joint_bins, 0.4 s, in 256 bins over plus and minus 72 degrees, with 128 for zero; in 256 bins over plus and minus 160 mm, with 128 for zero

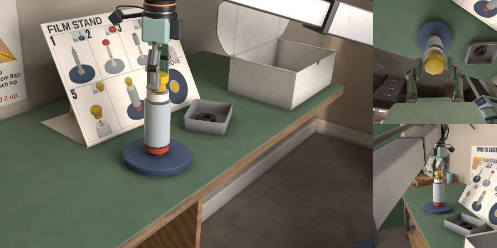R joints 32 105 269 270 0 -105 -145, 870 -506 193, 0 0 -100, -92 -40 0, 58. Torso joints 567. Camera 1571 82 522, -73 -53 -43, -60 80 4

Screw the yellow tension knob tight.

128 128 128 128 128 128 149 89 128
